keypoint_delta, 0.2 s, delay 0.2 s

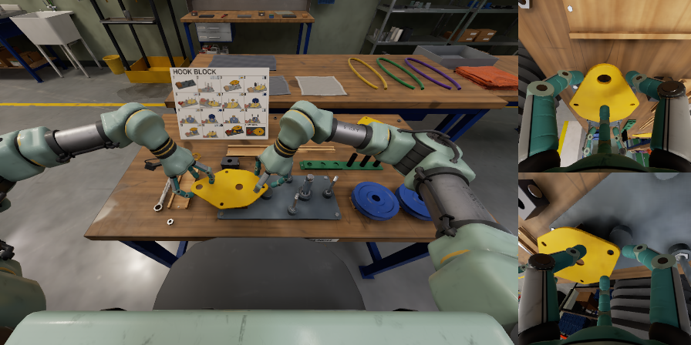R 13 451 337, -34 94 0, 47 17 -86, 60, tips 0 -38 147, 32 19 147, -33 19 147. L -198 458 337, 30 95 0, -48 15 87, 69, tips 0 43 146, 37 -21 146, -37 -21 146. Base. Head 0 50. Camera 1360, 0 77 64, 100 0 0

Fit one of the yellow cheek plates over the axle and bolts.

R499521500499499503503501495t500500500i500500500m500500500 L502520499497501505502500497t500500501i500500500m500500500
